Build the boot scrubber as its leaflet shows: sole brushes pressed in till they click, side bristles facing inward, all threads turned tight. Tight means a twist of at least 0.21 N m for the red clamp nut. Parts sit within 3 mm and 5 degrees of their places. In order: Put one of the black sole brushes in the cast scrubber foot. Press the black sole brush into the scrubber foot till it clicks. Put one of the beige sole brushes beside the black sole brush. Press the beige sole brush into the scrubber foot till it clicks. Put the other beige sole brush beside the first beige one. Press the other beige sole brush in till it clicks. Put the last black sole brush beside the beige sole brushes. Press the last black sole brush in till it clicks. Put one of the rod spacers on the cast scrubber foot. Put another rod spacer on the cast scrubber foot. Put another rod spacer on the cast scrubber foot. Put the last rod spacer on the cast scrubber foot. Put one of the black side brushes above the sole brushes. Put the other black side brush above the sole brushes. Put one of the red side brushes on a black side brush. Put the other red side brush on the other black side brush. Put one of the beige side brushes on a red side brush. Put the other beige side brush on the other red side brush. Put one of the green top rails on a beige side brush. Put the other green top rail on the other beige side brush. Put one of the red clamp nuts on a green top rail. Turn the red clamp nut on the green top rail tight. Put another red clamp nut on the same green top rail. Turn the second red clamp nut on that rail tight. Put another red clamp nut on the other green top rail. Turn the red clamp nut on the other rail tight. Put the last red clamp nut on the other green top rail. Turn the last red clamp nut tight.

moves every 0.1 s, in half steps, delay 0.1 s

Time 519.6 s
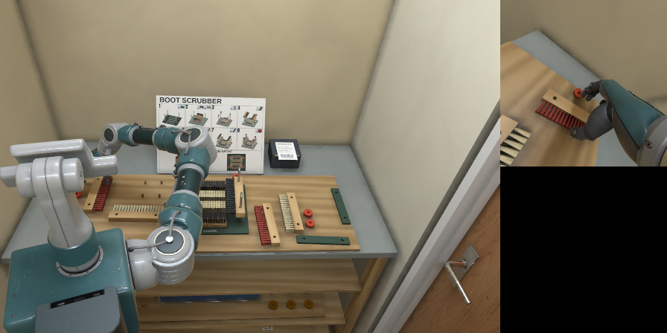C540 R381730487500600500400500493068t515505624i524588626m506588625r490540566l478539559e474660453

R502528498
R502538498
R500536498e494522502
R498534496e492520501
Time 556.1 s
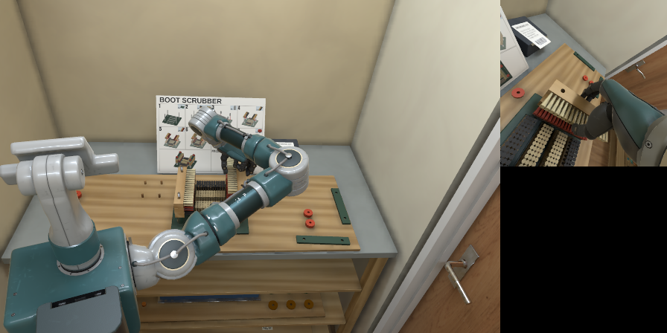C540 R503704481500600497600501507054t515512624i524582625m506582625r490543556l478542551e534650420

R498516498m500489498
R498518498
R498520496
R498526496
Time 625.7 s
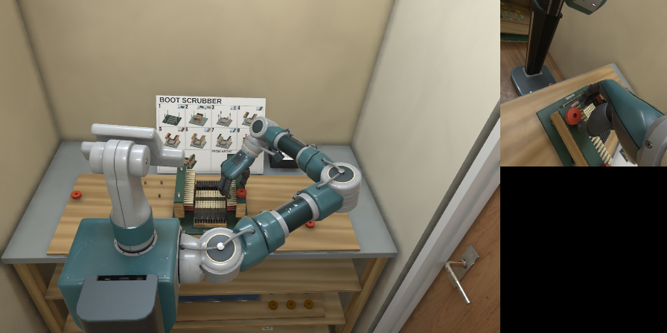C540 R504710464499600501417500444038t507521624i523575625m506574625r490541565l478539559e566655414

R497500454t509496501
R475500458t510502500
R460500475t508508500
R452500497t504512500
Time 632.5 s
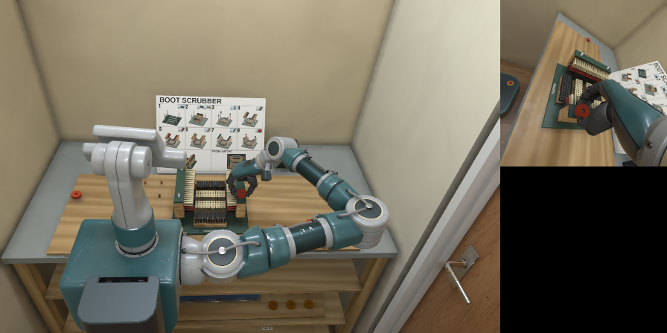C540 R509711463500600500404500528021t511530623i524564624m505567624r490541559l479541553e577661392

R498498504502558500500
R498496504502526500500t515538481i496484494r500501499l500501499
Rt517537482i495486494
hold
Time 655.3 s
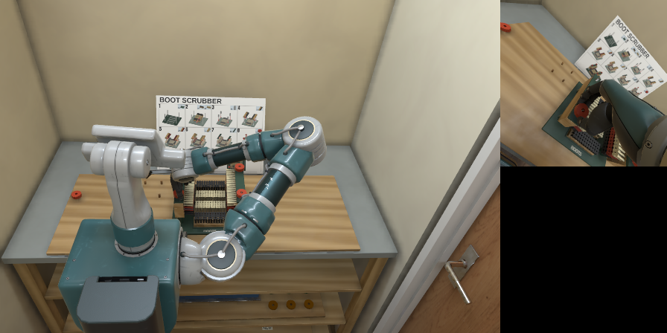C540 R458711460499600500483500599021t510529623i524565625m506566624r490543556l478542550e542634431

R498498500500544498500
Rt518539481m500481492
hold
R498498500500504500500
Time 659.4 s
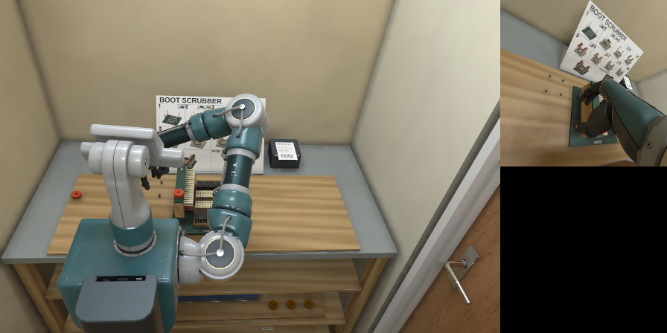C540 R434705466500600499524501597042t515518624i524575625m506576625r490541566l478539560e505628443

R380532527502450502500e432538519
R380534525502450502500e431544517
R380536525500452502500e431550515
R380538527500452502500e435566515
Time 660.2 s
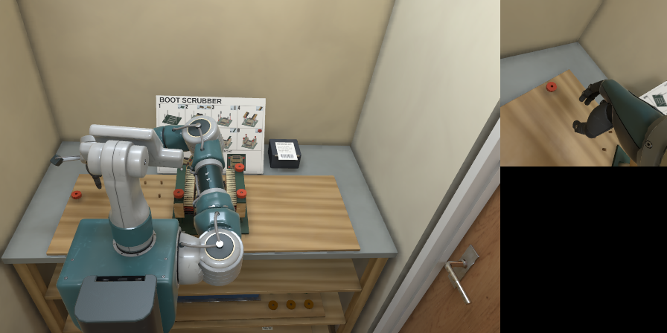C540 R386719478501600499457501590042t515518624i524575625m506576625r490541566l478539560e478653450

R408542521502462502500
R427532517502470502500e442558476
R451530509500480502500
R471524506500488502500
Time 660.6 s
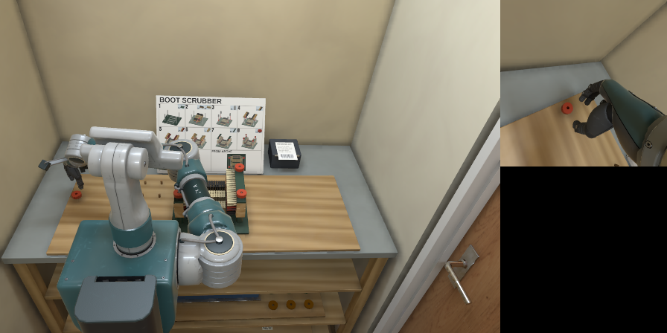C540 R369726483501600500436501577042t515518624i524575625m506576625r490541566l478539560e464670447

R488514503502494502500
hold
hold
hold
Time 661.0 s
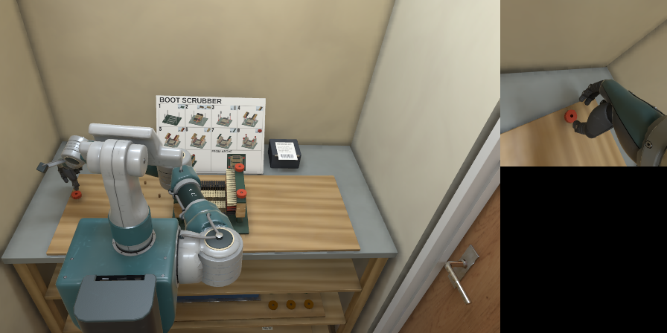C540 R363730485500600500430500572042t515518624i524575625m506576625r490541566l478539560e460674445

hold
hold
R504500496
hold
hold
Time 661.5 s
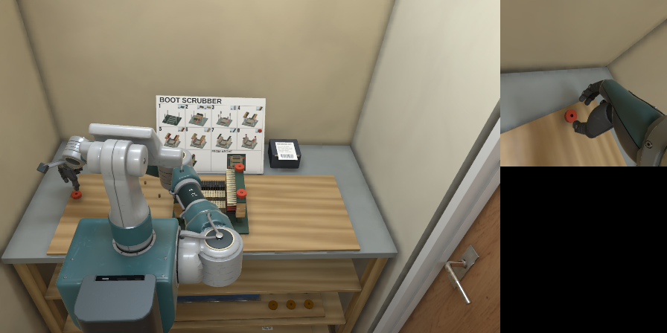C540 R363730485500600500430500572042t515518624i524575625m506576625r490541566l478539560e461674445

hold
R502514498
R504530498e496528498
R504540498e500544494
R502540498e496536494
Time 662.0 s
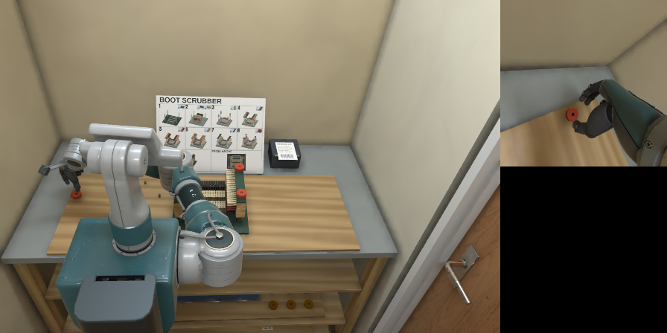C540 R364733484500600500430500572042t515518624i524575625m506576625r490541566l478539560e461677445

R502536498e496526494
R500532498
R500522498
R500516496
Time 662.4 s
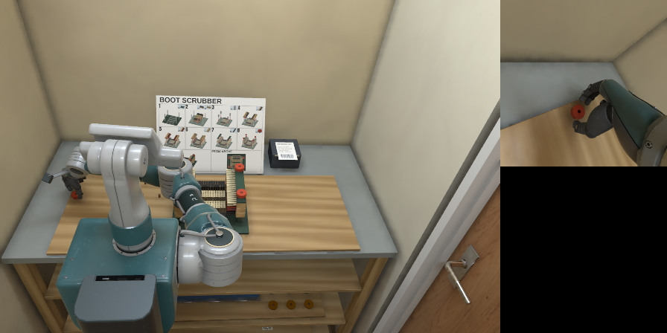C540 R364741485500600500430500572042t515518624i524575625m506576625r490541566l478539560e461682444

hold
R502502498
hold
R502500498t500505500i500495500m500495500
Rt500511500i500489500m500489500
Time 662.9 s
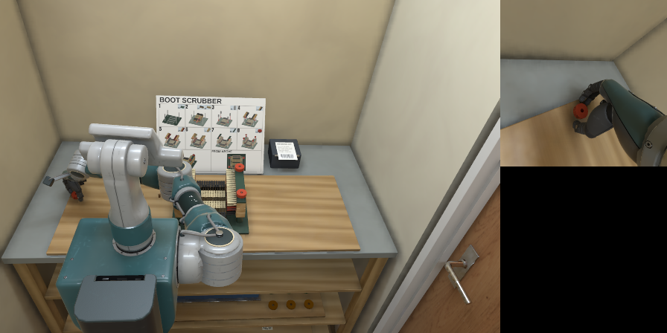C540 R364743485500600500430500572042t515518624i524575625m506576625r490541566l478539560e460684443

Rt501506500i500498500m500498500
Rt502520495i499491498m500492497r500500498l501500498
Rt500498500i500499500m500497500r500499500l501500500
Rt500508498i499494499m500495499
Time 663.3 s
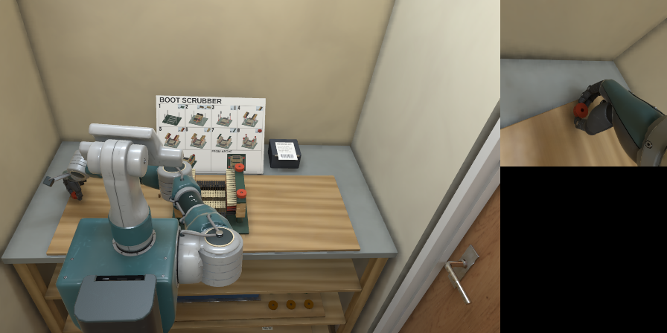C540 R364743485500600500430500572026t515528624i524569625m506569624r490541565l479539559e460684443

Rt502524491i498485496m499488496r500500498l500500498
Rt505542480i497479493m499482492r500500497
R500494498t506541479i497478492m499482491
R500486498t506541479i497476491m500481491r500500497l501500498
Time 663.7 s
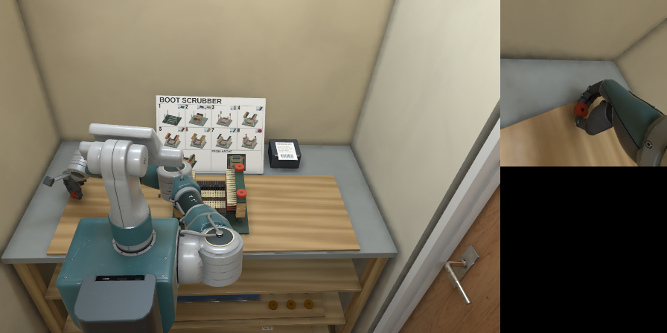C540 R364743485500600500430500572021t514530623i524567625m506565624r490540563l479539557e460684443

R500478498t506539481m500482492l501501498
R502470498t505535483i497477492m500484493r500500497l501501498
R502466498t505532486i497481493m499486494r500500497l500500498
R502464498t504527489i498484495m500488496l500500498
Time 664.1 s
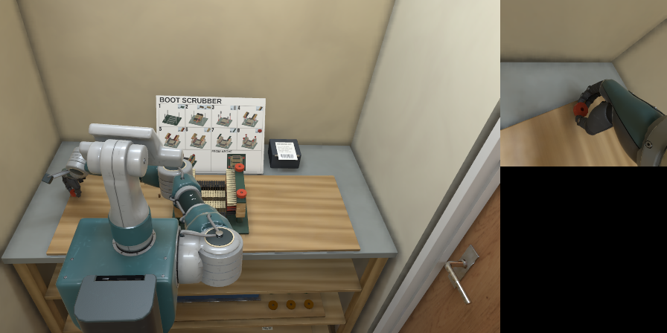C540 R364739485500600500430500572021t514530623i524567625m506565624r490540560l479540555e461682444

R502474496t504524492i498486496m500490497r500501497l500500498
R500486498t504521493i498487496m500491497l500501498
R500496498t504519494i497488497m500492497
R500498498t503517495i498489497m500493498r499501499l500501499
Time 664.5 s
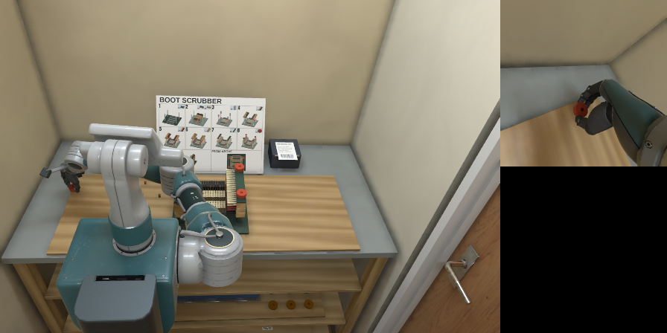C540 R364734485500600500430500572022t515530624i524567625m506565624r491541557l479540552e461680444

Rl500501499
R504496498500498500500t502519494i498488497r499502499
R526480500500492500500t502520493i498487496m500492497
R554464504500484500500e564484527
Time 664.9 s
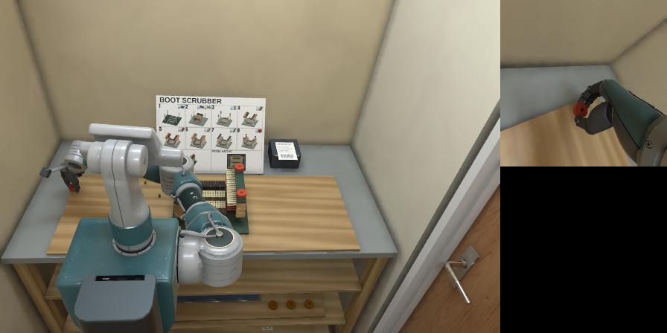C540 R364734485500600500430500572022t515529624i524568625m506565625r490542556l478542551e461680445

R588450508500474500500t503522492i498486496m500491496e600478535
R610444510500466500500t503524492i498485496m499490496e616478534
R620442511500460500500t503525491e627484525
R622446509500460500500i497485495e621490515
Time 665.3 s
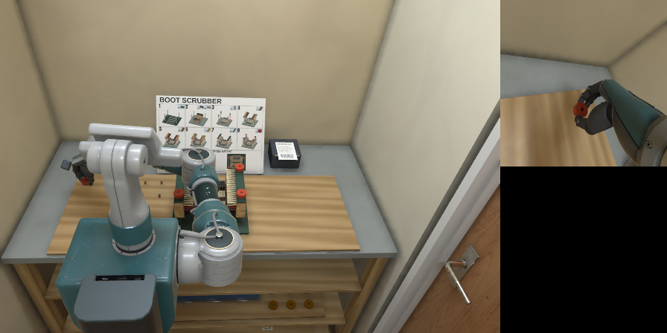C540 R379725486500600500420500559022t515529624i524567625m506565624r490543556l478542551e479676451

R622448509498460500500t503523492e616492504
R624450511498460500500t504522493i497486496m500492497e606492498
R624452511498458500500t503521493i498487496
R624454511498458498500
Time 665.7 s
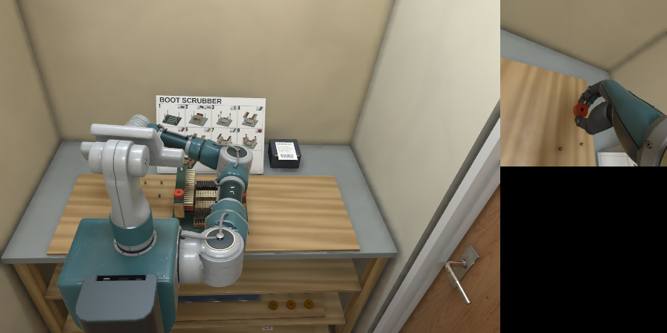C540 R404715488499600501406499535022t515529624i523567625m505565624r490543556l478542551e504673452

R624458511498458498500t503520493m501493497
R624460511498458500500i499488496
R624464511498458500500
R624468511500458500500e553496482
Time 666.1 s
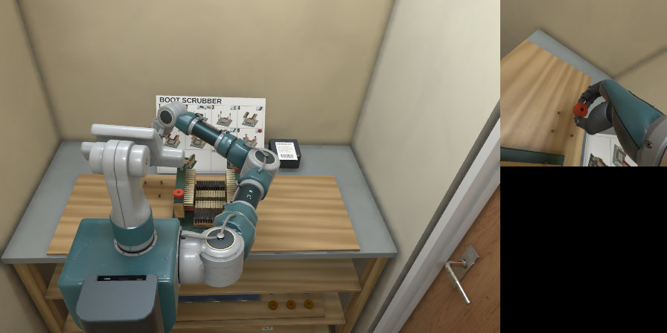C540 R429706491499600501400499507022t516529624i524567625m506565624r490543556l478542551e521674449

R610478510500464498500t502522492i497486496m500492497e543494483
R590490506500470498500t503524492i497485496m499491497e533494486
R562506504498478498500t503524491
R538514503498486500500m500491496
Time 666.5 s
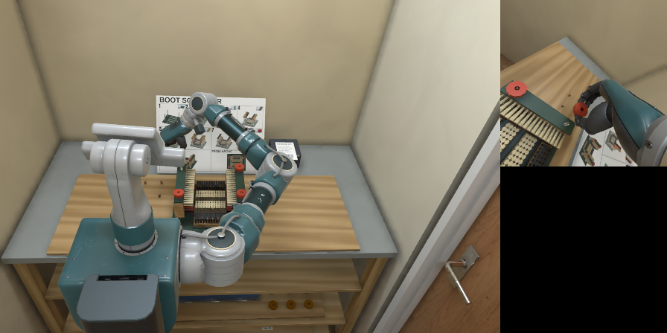C540 R452701493499600501402499482022t515529624i524568625m506565624r490543556l478542551e531673445

R516512499t503523492
hold
R498500496500500498500t502521493i498486496m500492497
hold
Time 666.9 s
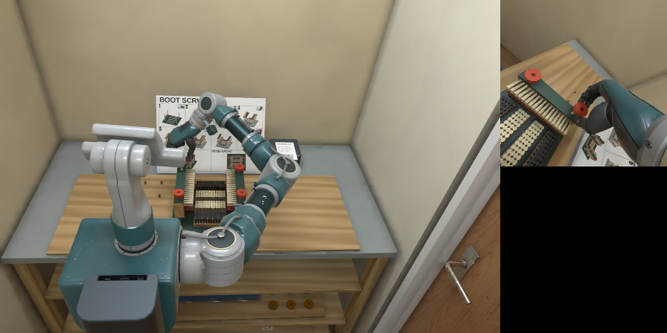C540 R457703493499600500403499476022t516529624i524567625m506565624r490543556l478542551e532674444

Rt502520493
Ri498487496m500493497
hold
R496498498
hold
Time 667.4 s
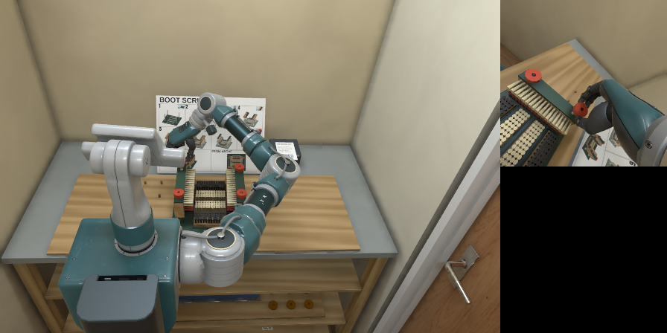C540 R457704493499600500403499476022t515529624i524568625m506565624r490543556l478542551e532674444

Rt503522493i498486496m500491497
R496500498
hold
hold
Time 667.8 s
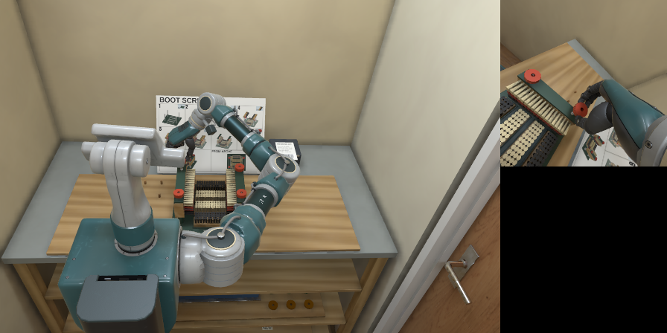C540 R457703493499600500403499476022t515529624i524567625m506565624r490543556l478542551e532674444

R498506498t502521493m500492497
R498512498
R498516498t502519493i498487496m500493497
R498516498
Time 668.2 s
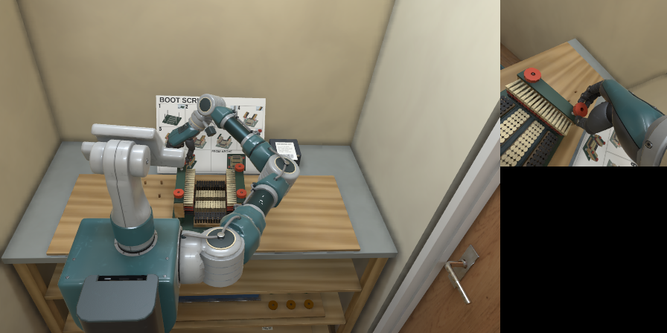C540 R456705493499600500403499476022t515529624i524567625m506565624r490543556l478542551e532675444

R498516498
R498516498t503522493i498486496m500492497
R498514498t503526491i497484495m499490496
R498510498t504527490
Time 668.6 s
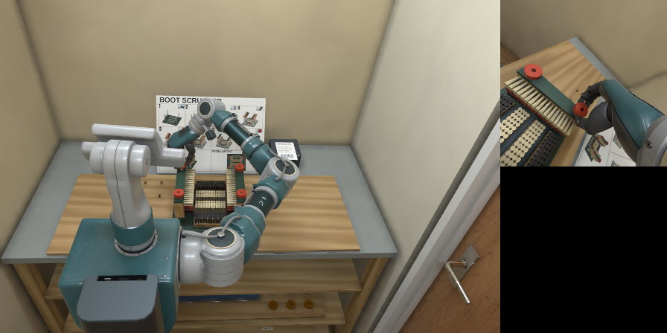C540 R457709494499600500403500476022t515529624i524567625m506565624r490543556l478542551e532677444

Rt504526490
Rt503525491i498484495
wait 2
R498500498t501513497i499492498m500496499
Rt500501500i499500500m500500501
Rt500499500i500501500m500501500
Rt500499500i500502500m500502500
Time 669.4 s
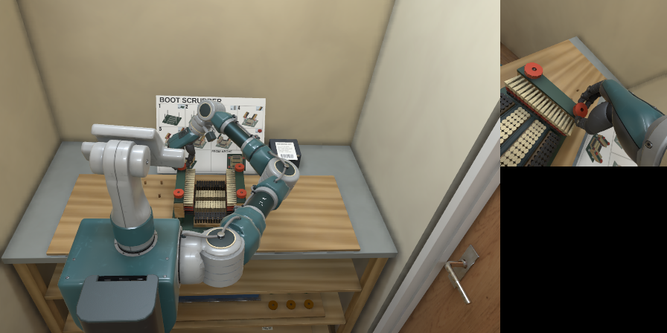C540 R456710493499600500403499476025t515527624i523569625m505565625r490543556l478542551e532677444

Rt500499500i500502500m500502500
Rt500498500i500503500m500503500
Rt500492500i500506500m500507500r500500503l501498502
Rt500493500i500504500r500499504l501497503
Ri500502500m501505501r500498507l500499504
Rl500499503
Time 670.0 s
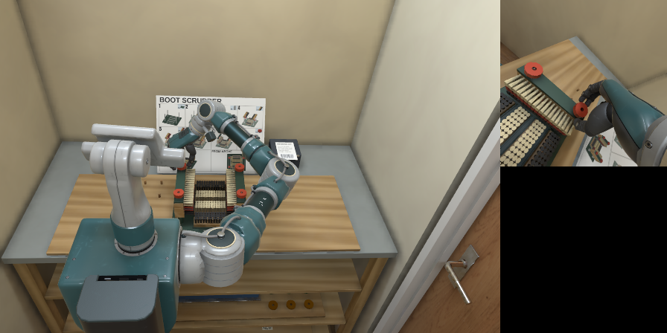C540 R457710494499600500403499476037t515521624i524574625m505572625r490542558l479540553e532677444

R489498487r500500504
R472498466r500500502l500500502
R459498459r500500502l501500502
R452498466
